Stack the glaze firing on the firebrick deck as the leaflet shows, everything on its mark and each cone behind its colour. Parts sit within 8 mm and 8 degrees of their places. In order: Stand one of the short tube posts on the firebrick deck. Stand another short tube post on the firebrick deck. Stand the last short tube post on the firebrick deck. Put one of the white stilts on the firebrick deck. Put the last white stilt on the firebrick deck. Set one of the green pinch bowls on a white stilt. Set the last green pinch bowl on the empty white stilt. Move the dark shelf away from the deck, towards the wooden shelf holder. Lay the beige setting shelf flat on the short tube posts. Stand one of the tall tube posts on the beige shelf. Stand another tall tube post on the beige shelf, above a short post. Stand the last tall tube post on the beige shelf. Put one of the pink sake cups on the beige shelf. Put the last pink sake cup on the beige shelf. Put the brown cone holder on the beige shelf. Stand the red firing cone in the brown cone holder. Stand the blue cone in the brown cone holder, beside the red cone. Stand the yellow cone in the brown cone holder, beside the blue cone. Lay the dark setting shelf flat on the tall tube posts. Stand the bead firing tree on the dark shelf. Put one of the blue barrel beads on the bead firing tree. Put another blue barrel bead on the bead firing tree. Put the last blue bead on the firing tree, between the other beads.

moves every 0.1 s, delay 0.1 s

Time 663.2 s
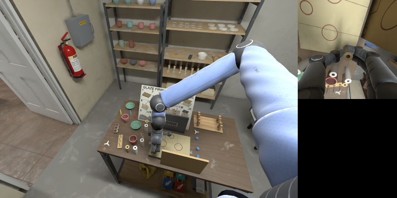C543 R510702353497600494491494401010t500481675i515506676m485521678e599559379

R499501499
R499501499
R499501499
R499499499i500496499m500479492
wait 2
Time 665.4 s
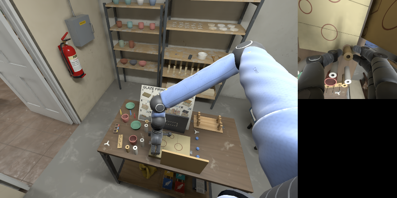C543 R509703353497600494491493401030t500473677i515525678m485526678e599560379

R498479499
R489474499501498500500t500497500i500503500
R478476499501495500500
R463484502501493499500e463489513
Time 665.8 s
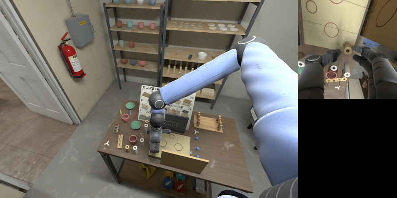C543 R506695353497600495494494400035t500471677i515528678m485528678e599555380

R453492503502491499500e450494515
R449498502502489499500
R449500501502489499500
R450501502502490500500e449501508
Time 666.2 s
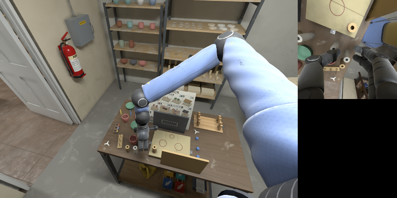C543 R487692355499600497508497400035t500470677i515528678m485528678e579552385

R452503501502490500500
R457505501502491500500
R464509500502493500500
R475511501502495500500
